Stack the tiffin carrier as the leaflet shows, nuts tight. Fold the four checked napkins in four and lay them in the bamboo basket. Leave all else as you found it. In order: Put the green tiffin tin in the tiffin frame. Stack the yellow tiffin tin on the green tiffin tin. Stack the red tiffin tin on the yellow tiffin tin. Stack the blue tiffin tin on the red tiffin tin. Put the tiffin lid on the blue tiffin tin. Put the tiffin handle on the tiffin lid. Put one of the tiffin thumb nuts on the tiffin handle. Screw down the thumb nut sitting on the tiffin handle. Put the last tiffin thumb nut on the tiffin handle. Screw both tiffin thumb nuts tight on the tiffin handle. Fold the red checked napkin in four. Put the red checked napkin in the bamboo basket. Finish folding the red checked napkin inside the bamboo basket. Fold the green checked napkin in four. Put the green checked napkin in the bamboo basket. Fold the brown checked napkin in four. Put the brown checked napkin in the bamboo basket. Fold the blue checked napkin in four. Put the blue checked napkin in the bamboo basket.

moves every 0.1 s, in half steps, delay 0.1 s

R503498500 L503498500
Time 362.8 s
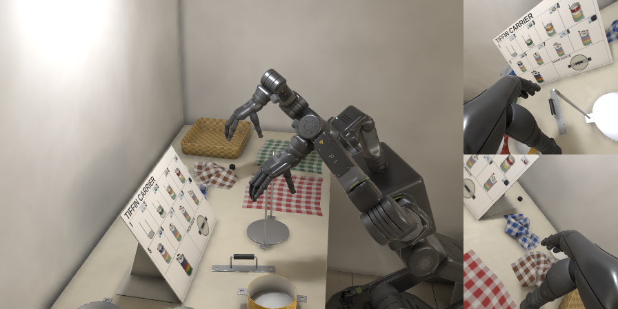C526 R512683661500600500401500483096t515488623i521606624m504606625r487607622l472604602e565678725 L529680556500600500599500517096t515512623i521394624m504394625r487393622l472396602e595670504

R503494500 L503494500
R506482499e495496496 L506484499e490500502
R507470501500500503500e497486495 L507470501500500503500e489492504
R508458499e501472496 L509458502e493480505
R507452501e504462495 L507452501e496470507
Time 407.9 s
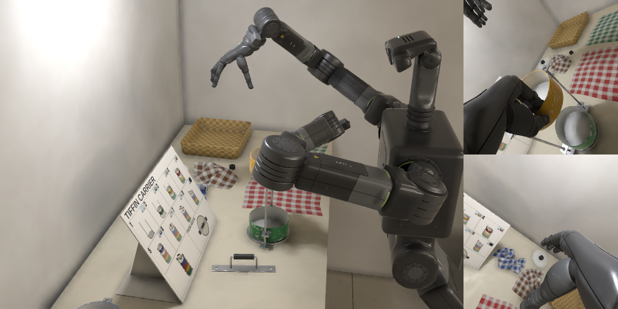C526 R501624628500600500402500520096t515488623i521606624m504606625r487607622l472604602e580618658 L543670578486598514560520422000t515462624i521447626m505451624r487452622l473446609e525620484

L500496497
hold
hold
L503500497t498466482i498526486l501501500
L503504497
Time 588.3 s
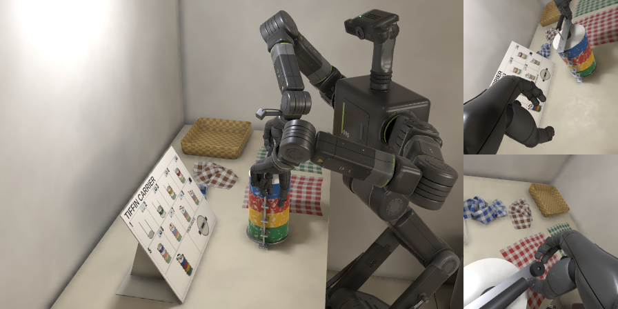C526 R533671607500600501461499592032t515523625i523570625m506570625r490540563l478540558e538585650 L525657511500600500547500412045t515483624i524424626m506423625r490460566l478461560e606631484

R502498504497432500500r500500502
R502498504500428500500r500500502l501500501
R502498501500428500500r500500502e499492536
R502498501500428500500
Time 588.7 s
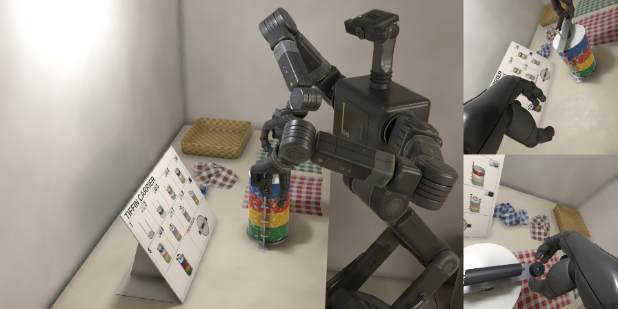C526 R533671607500600500425500566032t515523625i523570625m506570626r490540565l479539559e538584656 L525657511500600500547500412045t515483624i524424626m506423625r490460566l478461560e606631484

R502498501500428500500
R502498504500430500500
R502498504500430500500
R500498503499428502500
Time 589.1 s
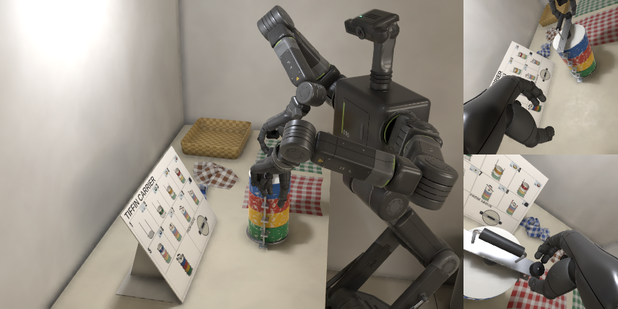C526 R534671607500600500403500523032t515523625i523570625m506570626r490540566l479539559e535585667 L525657511500600500547500412045t515483624i524424626m506423625r490460566l478461560e606631484

R500498503499428502500e486518574
R500498503498430499500
R502498504500430500500
R502500504500430500500e488538584
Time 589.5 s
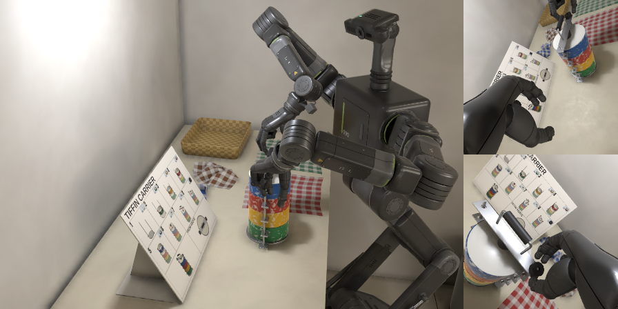C526 R533671607500600500403500474032t515523625i523570625m506570626r490540566l479539559e532590682 L525657511500600500547500412045t515483624i524424626m506423625r490460566l478461560e606631484

R500498503500436500500
R500498503500448500500
R502498501500466500500
R502498501498484499500
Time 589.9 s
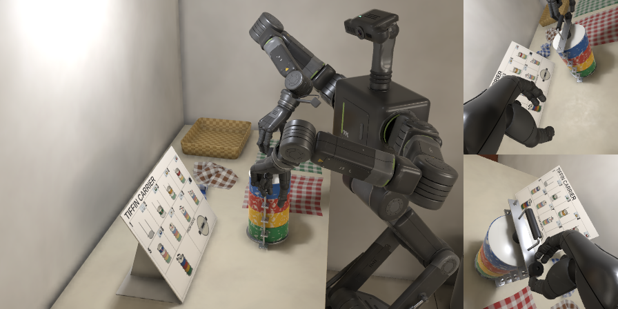C526 R533671607500600501421500438032t515523625i523570625m506570626r490540566l479539559e531596694 L525657511500600500547500412045t515483624i524424626m506423625r490460566l478461560e606631484

R502498501
hold
hold
Rt500506500i500496500m500495500
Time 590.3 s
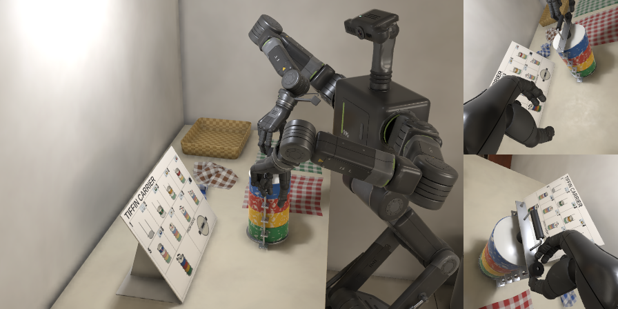C526 R534671607500600500424500435032t515523625i523570625m506570626r490540566l479539559e531597695 L525657511500600500547500412045t515483624i524424626m506423625r490460566l478461560e606631484

hold
Ri500496500m500495500
Rt500505500i500495500m500494500
Rt500500499m500495500
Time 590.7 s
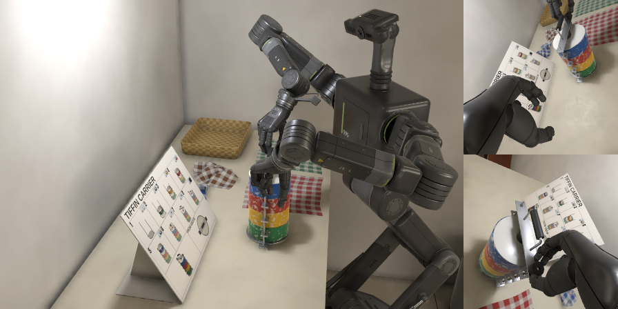C526 R534671607500600500424500435021t515528625i523565625m506564626r490540566l479539559e531597695 L525657511500600500547500412045t515483624i524423626m506423625r490460566l478461560e606631484

Ri500495500m500497500
Ri500497500m500500499
Rt501508499i500499499m500497498
Rt501513498i499497499m500494498r500500497l500500497
Rt501511498i500498499m500495498
R500498503499504502500t501510498i499497499m500494498r500500497
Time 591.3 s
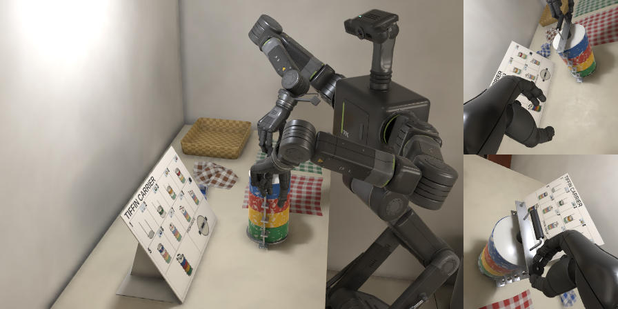C526 R534671607500600500424500436019t515529624i523563625m506563626r490540564l479539558e531597695 L525657511500600500547500412045t515483624i524424626m506423625r490460566l478461560e606631484

R500498503500514500500t501510498i499496499r500500497l501501498
R502498501500526500500l501501498
R502498501500536500500r500500497l501501498e507470457
R502500501500544500500r500500497l500500498
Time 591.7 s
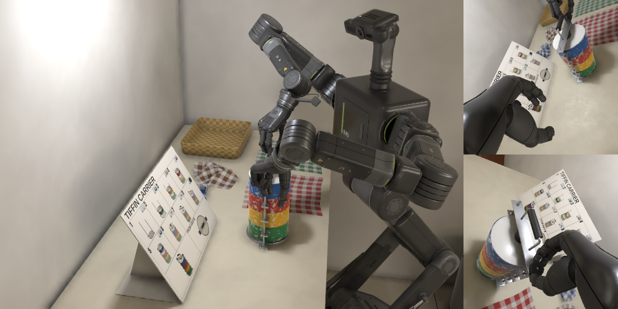C526 R534671607500600500417500445018t515529625i523563625m507563626r490540561l479540555e531594690 L525657511500600500547500412045t515483624i524424626m506423625r490460566l478461560e606631484

R500500503502548501500
R500498503502548501500t501510497r500501497l500500498
R500498503500548500500t501512497i500495499m499493498l500501498
R500500503500548500500t501510497i500496499m499494498
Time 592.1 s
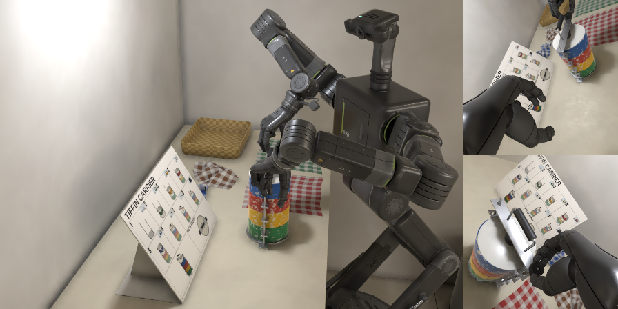C526 R534671607500600500404500474018t515529625i523563625m507563626r490541558l479540553e533589679 L525657511500600500547500412045t515483624i524424626m506423625r490460566l478461560e606631484

R500500503500548500500r500501499l500501499
R500498503500548500500l500501499e514480445
R500498503500548500500r499501499
R500500503500548500500
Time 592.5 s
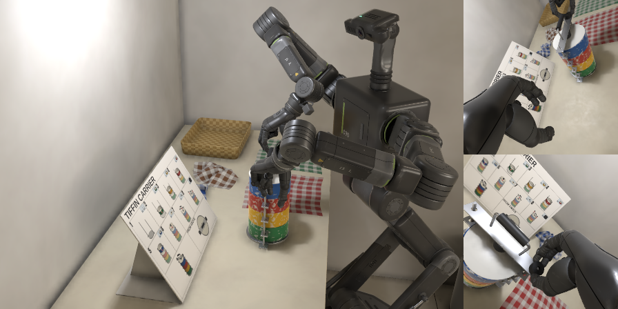C526 R534671607500600500400500506018t514530624i524563625m506562626r490542557l478542551e535585669 L525657511500600500547500412045t515483624i524423626m506423625r490460566l478461560e606631484

R500500503500546500500
R500498503500548500500
R500498503500548500500
R500500503500548500500
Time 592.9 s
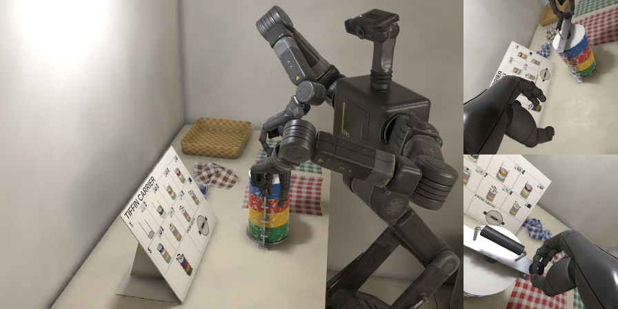C526 R534671607500600500407500538018t514530624i524563625m506562626r490542556l478542551e536584661 L525657511500600500547500412045t515483624i524424626m506423625r490460566l478461560e606631484

R500500503500546500500
R500498503500548500500e511498465
R500498503500548500500t503511497i499496498r500501499
R500498503500548500500
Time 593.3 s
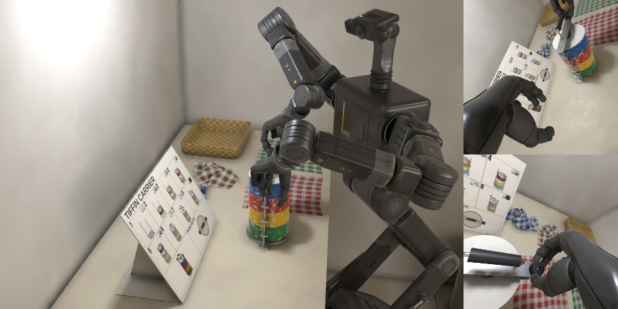C526 R534671607500600500424500566018t514529624i524562625m506562626r490542556l478542551e538584655 L525657511500600500547500412045t515483624i524424626m506423625r490460566l478461560e606631484

R500498503500546500500
R500498503500548500500
R500498503500548500500
R500498503500542500500
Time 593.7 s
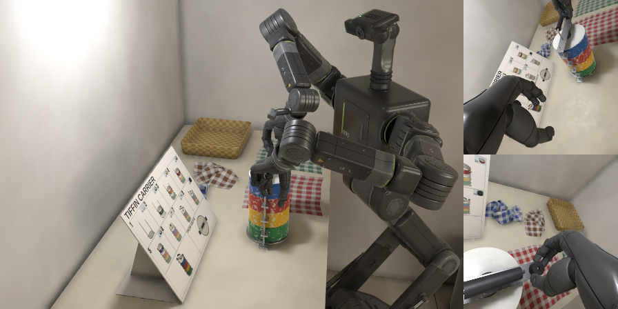C526 R534671607500600500449500586018t515530624i524563625m506562626r490543556l478542551e538585651 L525657511500600500547500412045t515483624i524424626m506423625r490460566l478461560e606631484

R500498503500534500500t502512497i499495499m500494498
R500498503500522500500t502514496i499494498m500493497
Rt502512497i499495499m500494498
hold
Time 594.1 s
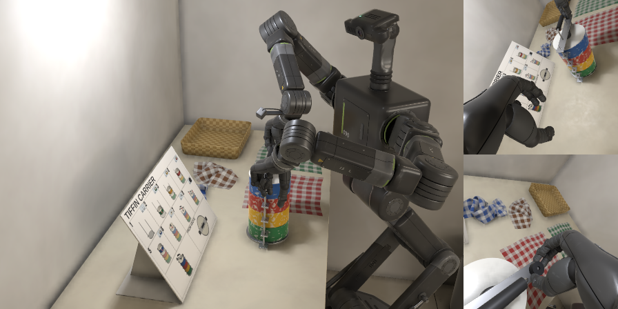C526 R534671607500600500468500595017t514530624i524562625m506562626r490543556l478542551e538586649 L525657511500600500547500412045t515483624i524424626m506423625r490460566l478461560e606631484

Rt503512497
hold
hold
hold
